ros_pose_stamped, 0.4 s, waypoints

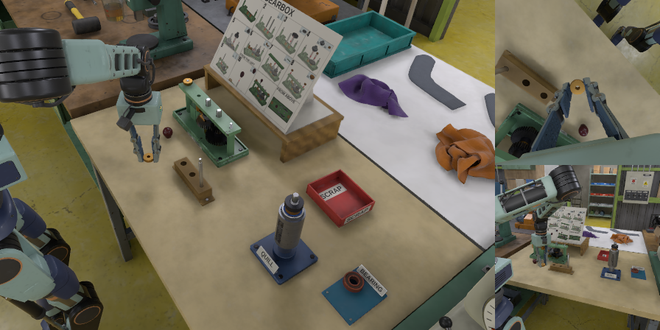R 380 -106 88, -1 0 -100, -79 62 1, 27. Base. Camera 65 -837 826, 48 52 -71, 76 -64 5
pose: {position: {x: 0.3804, y: -0.1059, z: 0.0882}, orientation: {x: 0.438, y: -0.899, z: -0.002, w: 0.003}}
gripper: {position: 0.0269}
base: {forward: 0.0000, left: 0.0000, turn_left: 0.000}

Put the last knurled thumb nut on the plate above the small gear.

pose: {position: {x: 0.4445, y: -0.1272, z: 0.1169}, orientation: {x: 0.685, y: -0.729, z: 0.003, w: 0.002}}
gripper: {position: 0.0177}
base: {forward: 0.0000, left: -0.0001, turn_left: 0.000}
